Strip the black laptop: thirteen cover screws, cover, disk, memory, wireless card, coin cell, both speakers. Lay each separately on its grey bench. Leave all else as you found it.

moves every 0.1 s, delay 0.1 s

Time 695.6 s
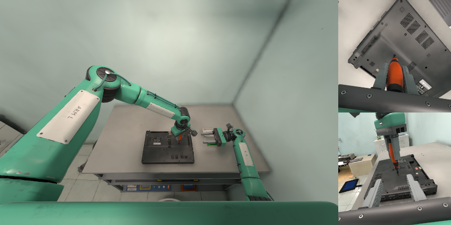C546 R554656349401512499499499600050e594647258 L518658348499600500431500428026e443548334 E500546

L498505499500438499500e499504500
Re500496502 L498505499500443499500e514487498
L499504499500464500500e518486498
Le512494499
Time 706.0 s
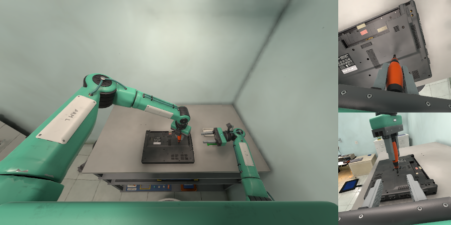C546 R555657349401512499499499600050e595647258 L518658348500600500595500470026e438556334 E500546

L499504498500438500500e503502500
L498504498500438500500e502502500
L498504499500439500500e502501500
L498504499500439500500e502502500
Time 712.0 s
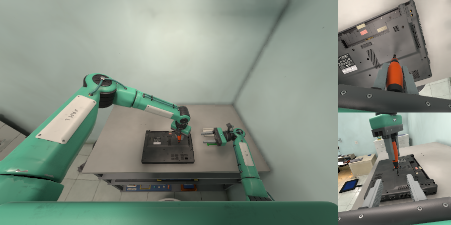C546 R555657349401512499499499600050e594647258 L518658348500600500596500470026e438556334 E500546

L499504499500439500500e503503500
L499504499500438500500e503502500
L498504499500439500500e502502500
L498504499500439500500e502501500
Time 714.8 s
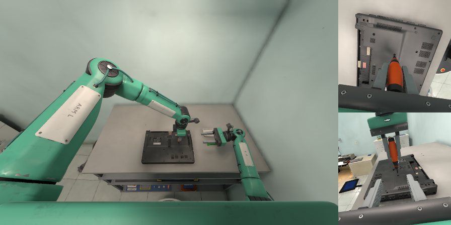C546 R554657349401512499499499600050e594647257 L517658348500600500501500400026e447543333 E500546

L500499499500550500500
L499499499500559499500e491512502
L498499499500560499500
L498499499500559500500e494508501
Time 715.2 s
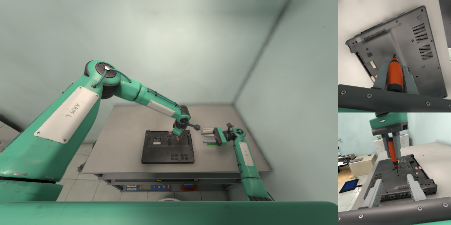C546 R554657349401512499499500600050e594647257 L517657348500600499429500430026e444546333 E500546

L499499499501559500500
L500499499500560500500e496509501
L499500498500561500500
L498499499500561500500e496506500
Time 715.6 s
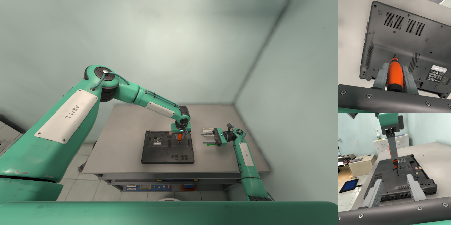C546 R554657349401512499499499600050e594647257 L517658348500600500401500511026e442550333 E500546

Re500502502 L498499499500560500500
L500499499500560500500
L500498500500560500500e497506500
Re499500502 L498501498500561500500
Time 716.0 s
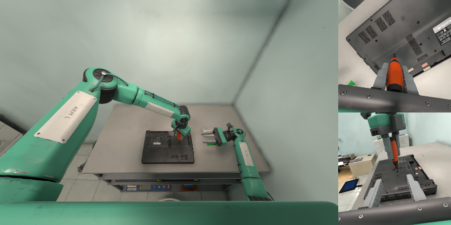C546 R554656349401512499499499600050e594647257 L517657348500600499447501585026e441550333 E500546

L499498499501560500500
L499498500501560500500
L499500499500560500500e496508500
L499499500500560500500e499504500
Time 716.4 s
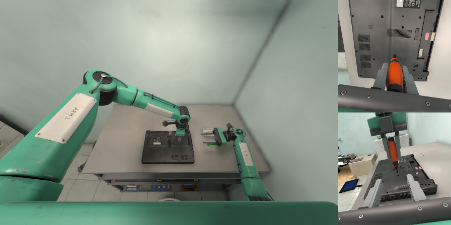C546 R554657349401512499499500600050e594647257 L517657348500600500533500594026e439553333 E500546

L499499499500560500500
L500499498500560500500e499505500
L500499498500560500500
L499499499500559500500e500503500
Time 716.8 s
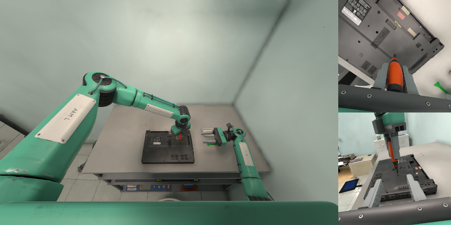C546 R555657349401512499499499600050e594647257 L518657348499600500594501533026e439555333 E500546

L499499499500560499500
L499499499500560499500e498502500
L499500499500560500500
L500499499501560500500e501502500
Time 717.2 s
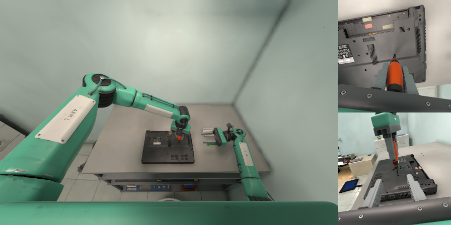C546 R554657349401512499499500600050e594647257 L518657348500600500585500447026e438555333 E500546

L499499499500556500500
L499502499500536500500
L499505499500509500500
L499504499500477500500e504502500
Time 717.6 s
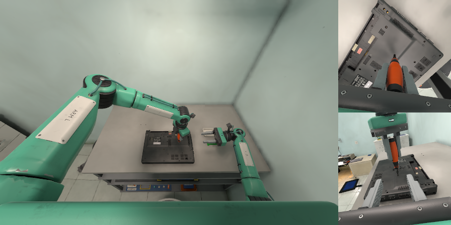C546 R555657349401512499499499600050e594647257 L518658348500600500548500412026e438557334 E500546

L499504499500453499500e502501500
L499504499500441499500e501502500
L499504499500438500500e503503500
L499504499500438500500e503502500
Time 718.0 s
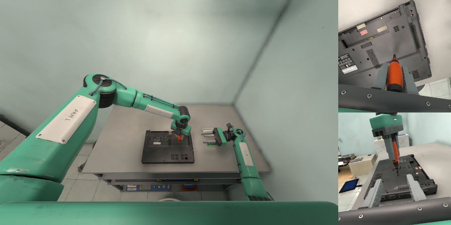C546 R555657349401512499499499600050e594647258 L518658348500600500595500470026e439556334 E500546

L498504499500438500500e502502500
L498504499500439500500e501503500
L498504499500438500500e501503500
L499504498500438500500e503500500
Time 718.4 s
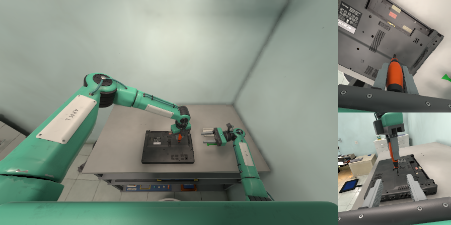C546 R555657349401512499499499600050e594647258 L518658348500600499583501556026e439555334 E500546

L499504498500438500500
L499504498500439500500
L499504499500439500500e502501500
L498504499500438499500e503500501
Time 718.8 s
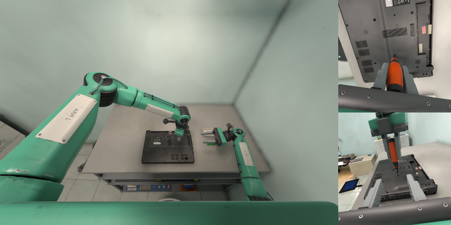C546 R555657349401512499499499600050e594647258 L518658348500600499509501600026e440554334 E500546

L498504499500437499500e502500500
L499504499500439500500e503502500
L499504499500438500500e505501500
L499504498500438500500e504500500
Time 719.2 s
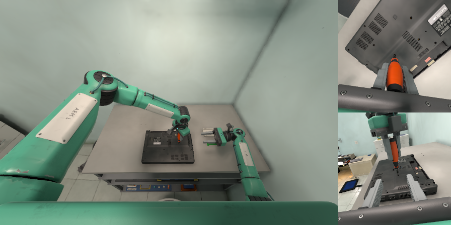C546 R555657349401512499499499600050e594647258 L518658348500600499428500569026e441552334 E500546

L499504498500438499500e503500500
L499504498500438499500e505499500
L499504499500438499500e504500500
L499504499500438500500e505501500
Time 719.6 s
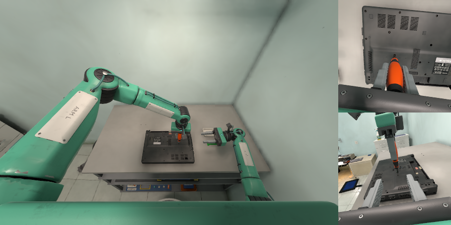C546 R555657349401512499499499600050e594647258 L518658348500600500401500487026e442550334 E500546

L499504499500438500500e506500500
L499504499500438499500e506499500
L499504499500438499500e504496499
L499504498500438499500e505496499
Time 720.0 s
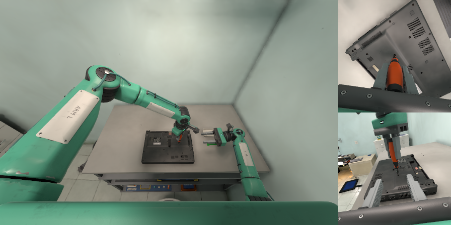C546 R555657349401512499499499600050e594647258 L518658348500600499449500414026e444547334 E500546

L499504498500442500500e512490498
L499501498500463500500e512487498
L499498498500486500500
L499497499
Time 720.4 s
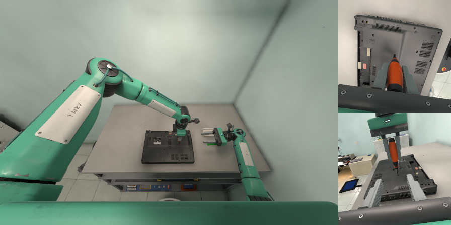C546 R554657349401512499499499600050e594647257 L517658348500600500501500400026e447543332 E500546

hold
hold
hold
L500499498501525500500
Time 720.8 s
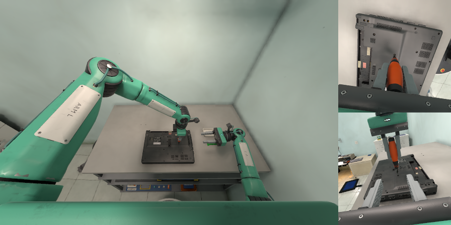C546 R554657349401512499499499600050e594647257 L517657348500600499501499400026e447542332 E500546

L500499498501550500500e495511502
L499499499500559500500
L498499500500559500500e492509501
L498500499500560500500
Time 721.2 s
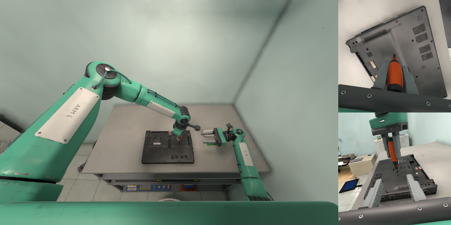C546 R554657349401512499499499600050e594647257 L518657348500600500429500430026e444546333 E500546

L499499498500560500500e495509501
L499499499500559500500
L499499499500560500500e498509501
L499499499500561500500
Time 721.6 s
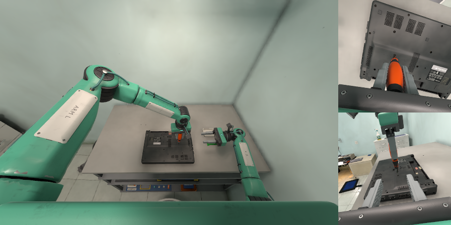C546 R554657349401512499499499600050e594647257 L517658348500600500401500512026e442549333 E500546

L499499499500560500500e497505500
L499500499500559500500
L499499499500560500500e497505500
L499498499500560500500
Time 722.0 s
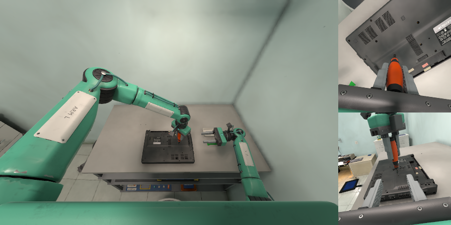C546 R554656349401512499499500600050e594647257 L517657348500600499447501585026e440551333 E500546

L499499499501560500500e497504500
L499499499501560500500
L499499499500560500500e499504500
L499500499500560500500
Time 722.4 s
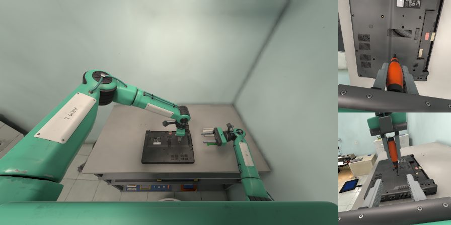C546 R555657349401512499499499600050e594647257 L517657348500600499533501594026e439553333 E500546

L499499499500560500500e499505500
L499499499500561500500
L500498500500561500500e500503500
L499499499500559500500
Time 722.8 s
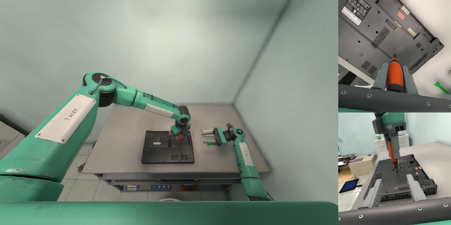C546 R555657349401512499499500600050e594647257 L518657348499600499594501533026e439555333 E500546

L499499499501560499500e498502500
L499499499500560499500
L499499499500560500500e500503500
L499499498500560500500
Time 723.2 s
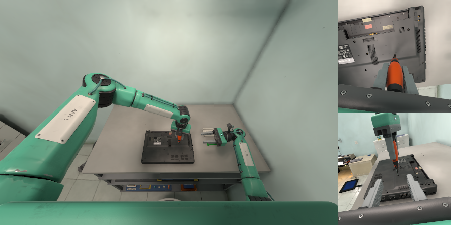C546 R555657349401512499499499600050e594647257 L518657348500600500585500447026e438556333 E500546

L500499498500556500500e501502500
L499502499500535500500
L499505499500508500500
L499504499500477500500
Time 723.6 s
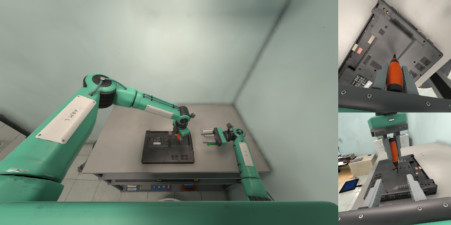C546 R555657349401512499499499600050e594647257 L518658348500600500548500412026e438556334 E500546

L499504499500453500500e502504500
L499504499500442499500e501502500
L499504499500439500500e503502500
L499504499500438500500e502503500
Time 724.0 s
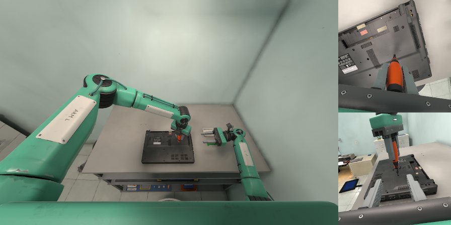C546 R555657349401512499499499600050e594647258 L518658348500600500595500470026e439556334 E500546

L498504499500439500500e501503500
L498504498500438499500e500500500
L498504498500438500500e502501500
L499504498500438500500e503502500
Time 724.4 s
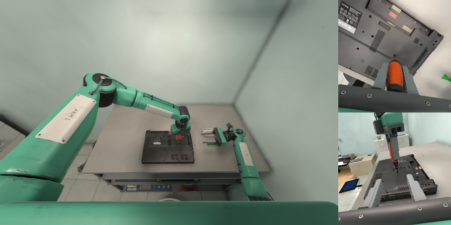C546 R555657349401512499499499600050e594647258 L518658348500600500583500556026e439555334 E500546

L499504498500439500500e502502500
L499504498500439500500e502502500
L499504499500438500500e502502500
L499504499500437499500e502501500
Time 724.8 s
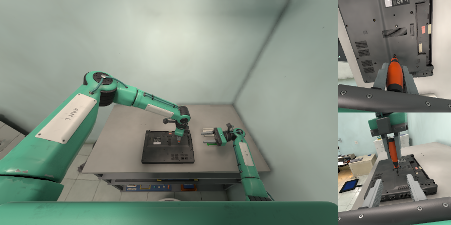C546 R555656349401512499499499600050e594647258 L518658348499600500509500600026e440553334 E500546

L499504499500438499500e502501500
L499504498500439499500e502501500
L499504498500439499500e502501500
L499504499500439499500e502501500
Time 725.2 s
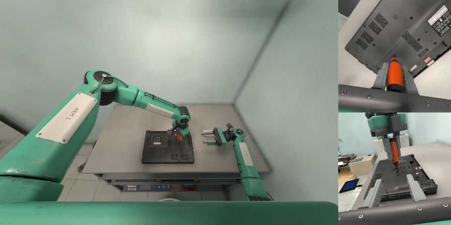C546 R555657349401512499499499600050e594647258 L518658348500600500427500568026e441552334 E500546

L499504499500439499500e504500500
L499504499500438499500e504500500
L499504499500438500500e505501500
L499504499500438500500e506500500
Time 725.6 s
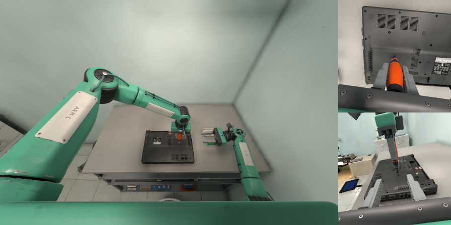C546 R555657349401512499499499600050e594647258 L518658348500600500401500486026e442550334 E500546

L499504499500439499500e506499500
L499504499501439499500e506499500
L499504499501438500500e505497499
Re500501502 L499504499500438499500e506497499
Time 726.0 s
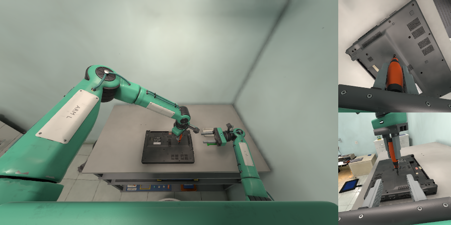C546 R555656349401512499499499600050e594647258 L518658348500600500449500414026e444547334 E500546

L499504499500442499500e512489498
L499501499500463500500e513487498
L499498499
L499497499501496500500
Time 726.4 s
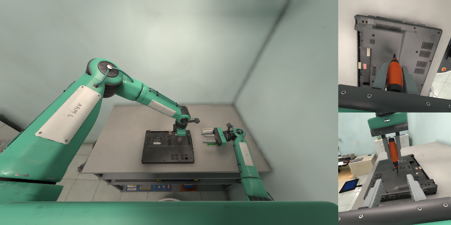C546 R554657349401512499499499600050e594647257 L518658348500600499501499400026e447543333 E500546

hold
L499498498500500500500
hold
L499499499
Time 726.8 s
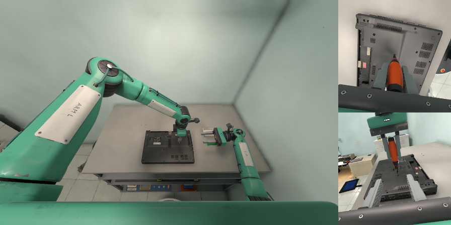C546 R554657349401512499499499600050e594647257 L518658348500600500501500400026e448542332 E500546

L499499499500504500500
L499499499500525500500
L499499499500547500500e493508501
L499499499500557499500
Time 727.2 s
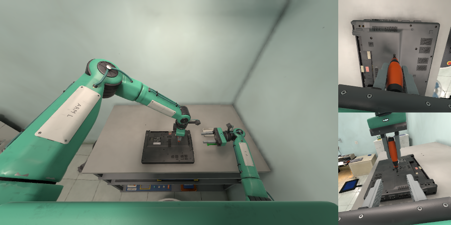C546 R554657349401512499499500600050e594647257 L518657348500600500466500406026e446544333 E500546

L498499499500560500500e492509501
L499499499500560500500
L499499499500560500500e495508501
L499499499500560500500
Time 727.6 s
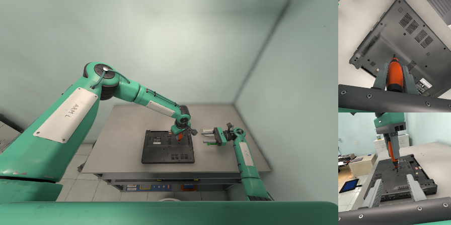C546 R555656349401512499499500600050e594647257 L517657348500600500405500467026e443547333 E500546

L499499499500560500500e497509501
L498500499500561500500e496506500
Re500500502 L499499499500561500500
L499499498500560500500
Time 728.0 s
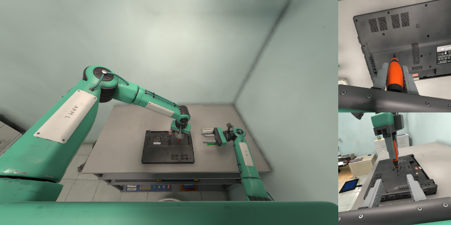C546 R554656349401512499499500600050e594647257 L517657348500600499415500553026e441549333 E500546

L500498499500560500500
L498501499500560500500e496507500
L499499500500559499500
L499498499500560500500e497504500
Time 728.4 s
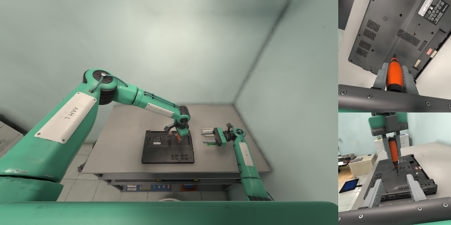C546 R554656349401512499499500600050e594647257 L517657348500600499489501599026e440552333 E500546

L499499499501560500500
L499499499501560500500e500504500
L499499499500560500500
L500498499500560500500e500504500
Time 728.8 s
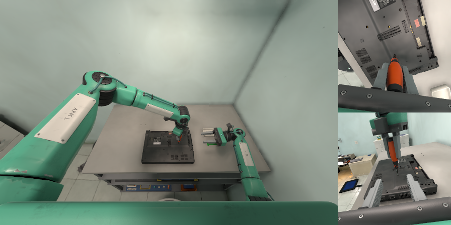C546 R554656349401512499499500600050e594647257 L517657348500600500571501570026e439554334 E500546

L499499499500559500500
L499499499500560500500e500503500
L499499499500560500500
L500499499500560499500e499503500
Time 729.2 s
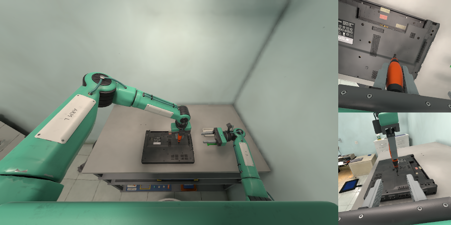C546 R555657349401512499499499600050e594647257 L518657348499600500599501489026e438555333 E500546

L499500499500560499500
L499499499500560500500e500503500
L499499498500556500500
L500502499500535500500
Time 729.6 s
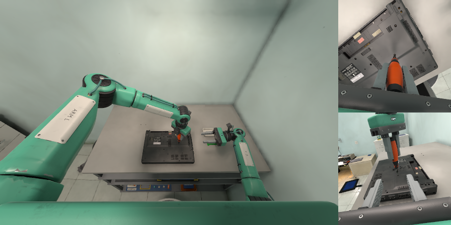C546 R554657349401512499499500600050e594647257 L518657348500600500556500417026e438556333 E500546

L499505499500509500500
L499504499500478500500e504502500
L498504499501453499500e502499500
L498504499500441500500e502502500
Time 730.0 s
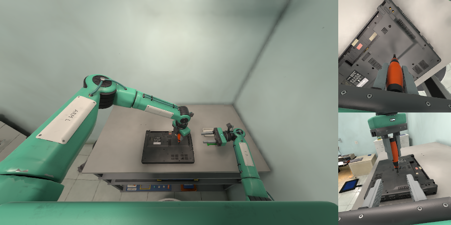C546 R555657349401512499499499600050e594647258 L518658348500600500573500432026e438556334 E500546

L498504499500439500500e501504500
L499504499500439500500e503501500
L498504499500438500500e502502500
L498504499500438500500e502502500
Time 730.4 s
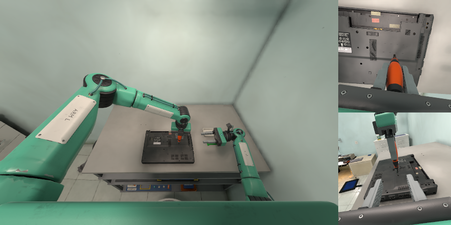C546 R555657349401512499499499600050e594647258 L518658348500600500599500514026e439555334 E500546

L498504498500438500500e502501500
L499504498500438500500e503501500
L499504498500438500500e503502500
L499504498500438500500e503502500
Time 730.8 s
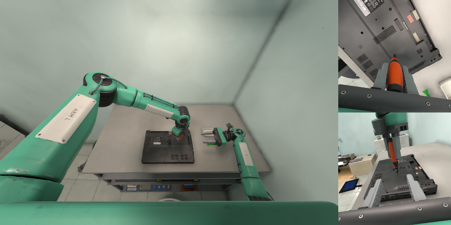C546 R555657349401512499499499600050e594647258 L518658348500600500551500586026e439554334 E500546

L499504498499438500500e503501500
L499504499499438499500e502502501
L499504498500438499500e502501500
L499504498500439499500e502501500
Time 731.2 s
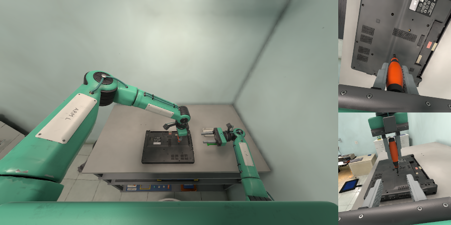C546 R555657349401512499499499600050e594647258 L518658348500600500465500593026e440553334 E500546

L499504498500438499500e502501500
L499504498500438499500e504500500
L499504499500438499500e504500500
L499504499499439499500e503501500
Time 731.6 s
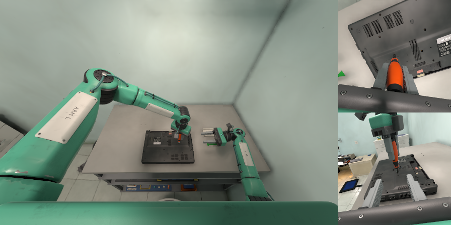C546 R555657349401512499499499600050e594647258 L518658348500600500405500530026e441551334 E500546

L499504499500439499500e503500500
L500504498500439500500e505500500
L499504499500438500500e506500500
L499504499500438499500e506499500
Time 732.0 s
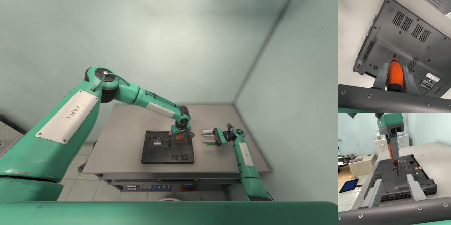C546 R555657349401512499499499600050e594647258 L518658348499600500417499444026e443550334 E500546

L499504499500439499500e505497499
Re500502502 L499504499500439500500e506497499
L499504499500443500500e512490498
L499502499501463500500e512488498
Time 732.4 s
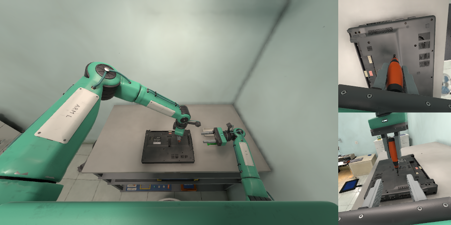C546 R555656349401512499499499600050e594647258 L518658348500600499489499401026e446545333 E500546

L498500498501485500500
hold
L498499499
L499495499
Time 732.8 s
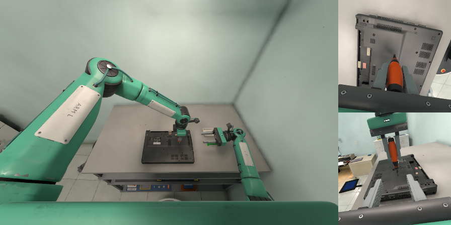C546 R554657349401512499499500600050e594647257 L517658348500600500501500400026e447543332 E500546

L499491499
L499489499500500500500
L499490499
L499491499
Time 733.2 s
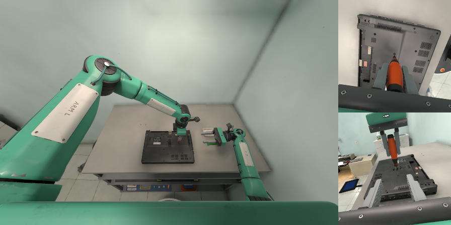C546 R554657349401512499499499600050e594647257 L517654348500600500501500400026e446540332 E500546

L499492499
L499495499
hold
hold
